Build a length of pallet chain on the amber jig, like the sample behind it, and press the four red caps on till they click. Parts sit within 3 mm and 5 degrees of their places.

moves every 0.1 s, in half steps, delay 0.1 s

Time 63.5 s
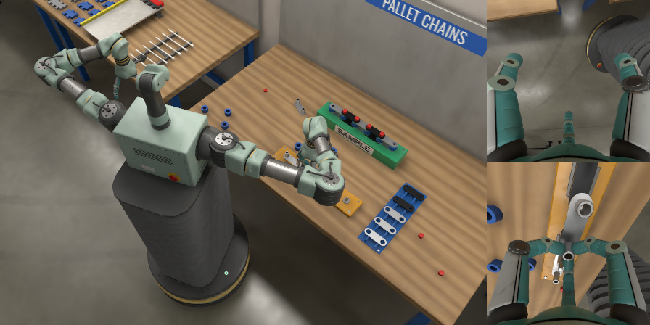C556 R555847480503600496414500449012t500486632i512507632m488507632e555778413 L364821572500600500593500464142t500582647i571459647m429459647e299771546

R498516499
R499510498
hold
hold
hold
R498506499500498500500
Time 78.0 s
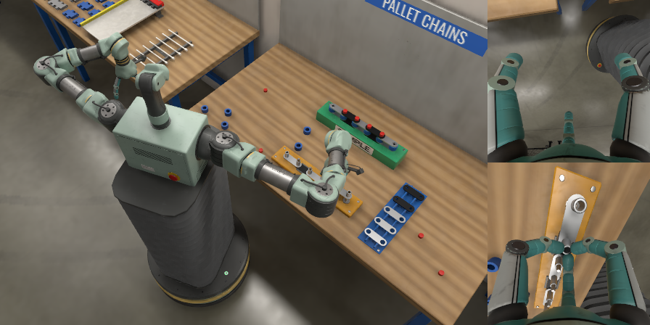C556 R577846458509599486414500448011t500484632i511506633m489505632e548774401 L364821572500600500593500464142t500582647i571459647m429459647e299770546

hold
hold
R498500499
R499502498
R499504498
R499506498
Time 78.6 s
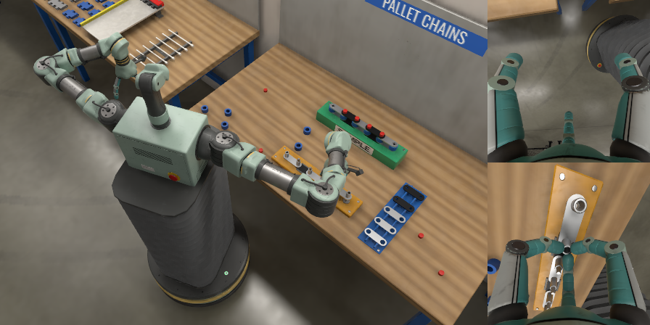C556 R577848458509599486414500448011t500484632i511506633m489505632e548774401 L364821572500600500593500464142t500582647i571459647m429459647e299770546

R498510499t499516487i482488480m515489489e503510503
R498516499
R498520499
R499522498
R499522498
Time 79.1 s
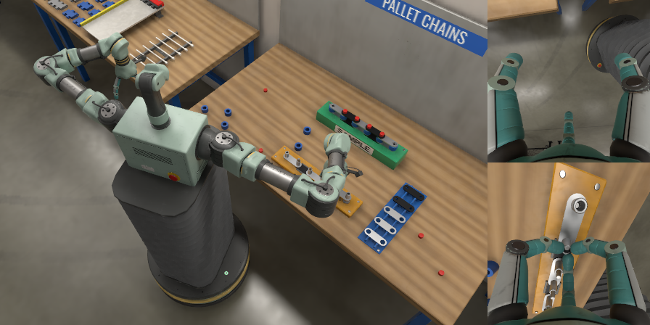C556 R576851458509599486414500448011t500484632i511506633m489505632e549776402 L363821572500600500593500464142t500582647i571459647m429459647e299771546

R499518498
R499510498
hold
hold
Rt500512491i486490486m511491492
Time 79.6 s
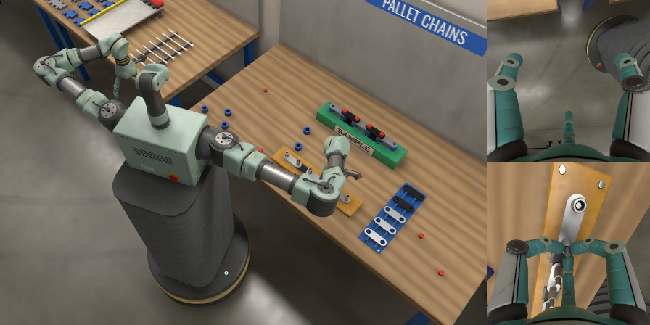C556 R577855458509599486414500448011t500484632i511506633m489505632e549776402 L364821572500600500593500464142t500582647i571459647m429459647e299770546

Rt500504497i495496496m504497498
Rt500499500i501500500m499500500
Rt500498500i502501500m498501500
Rt500496500i503502500m497502500
R499494498t500495500i504503500m496503500
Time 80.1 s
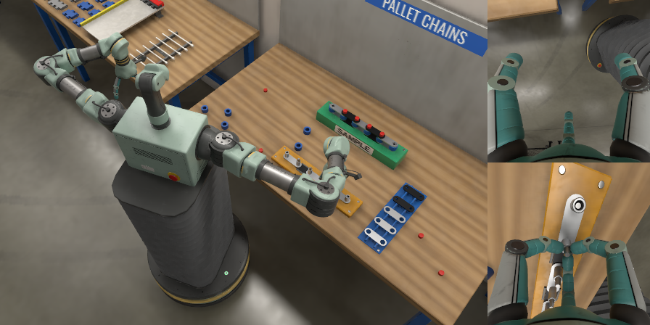C556 R576855458509599486414500448012t500483632i511505633m488505632e549776402 L364821572500600500593500464142t500582647i571459647m429459647e299771546

R499482498t500489501i512508500m489507500
R496466501t500485504i518511505m483511505
R483450514502498501500t500485507i517511507m483511508
R468440530502496501500i512507506
R444442556502494501500
